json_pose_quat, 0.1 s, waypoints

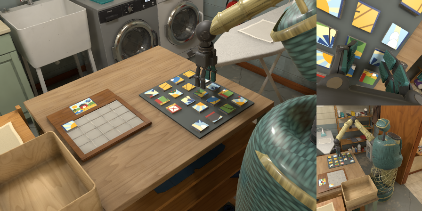R 670 -327 60, 0 0 -100, 10 -100 0, 62. Base. Camera -112 534 794, 64 -48 -59, -65 -76 -8
{"arm": {"position": [0.670, -0.327, 0.060], "rotation": [0.002, -0.999, -0.049, 0.000], "gripper": 0.062}, "base": [0.000, 0.000, 0.000]}

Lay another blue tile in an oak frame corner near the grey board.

{"arm": {"position": [0.658, -0.362, 0.048], "rotation": [0.000, -1.000, -0.003, 0.002]}, "base": [0.000, 0.000, -0.001]}
